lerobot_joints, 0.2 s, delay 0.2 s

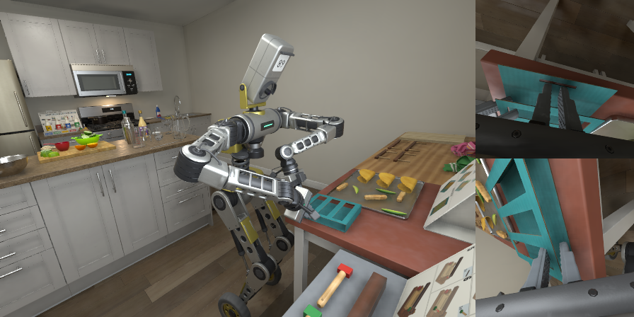R joints 82 71 -112 118 -61 29 -152, 366 -154 22, 14 73 -67, -13 -65 -75, 16. L joints 85 -3 -107 115 -124 86 -64, 307 -78 22, 41 -6 -91, 12 99 -1, 12. Torso joints 377. Base. Camera 615 -872 468, -59 75 -29, 80 60 -6
{"right_j1.pos": 81.8, "right_j2.pos": 71.1, "right_j3.pos": -112.3, "right_j4.pos": 118.2, "right_j5.pos": -61.0, "right_j6.pos": 28.7, "right_j7.pos": -152.2, "right_grip.pos": 15, "left_j1.pos": 85.1, "left_j2.pos": -2.8, "left_j3.pos": -106.9, "left_j4.pos": 114.8, "left_j5.pos": -124.3, "left_j6.pos": 86.4, "left_j7.pos": -64.0, "left_grip.pos": 11, "t1.pos": 377.4, "forward.pos": 0.0, "left.pos": 0.0, "turn_left.pos": 0.0}

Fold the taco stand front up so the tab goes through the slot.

{"right_j1.pos": 81.4, "right_j2.pos": 70.7, "right_j3.pos": -112.5, "right_j4.pos": 117.7, "right_j5.pos": -61.2, "right_j6.pos": 28.2, "right_j7.pos": -152.3, "right_grip.pos": 16, "left_j1.pos": 81.6, "left_j2.pos": -1.6, "left_j3.pos": -102.7, "left_j4.pos": 114.2, "left_j5.pos": -123.2, "left_j6.pos": 77.6, "left_j7.pos": -66.7, "left_grip.pos": 0, "t1.pos": 377.4, "forward.pos": 0.0, "left.pos": 0.0, "turn_left.pos": 0.0}
